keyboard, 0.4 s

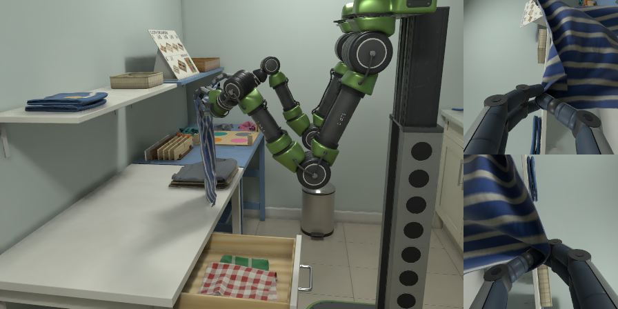R -71 176 1634, -99 -3 -16, 3 -100 1, 0, tips 0 -5 145, 12 2 147, -12 3 147. L -119 198 1388, -60 -4 80, -5 100 1, 0, tips 0 3 141, 12 -4 144, -12 -5 144. Base. Camera 1451, -1 28 96, 100 3 0

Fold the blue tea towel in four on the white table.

-
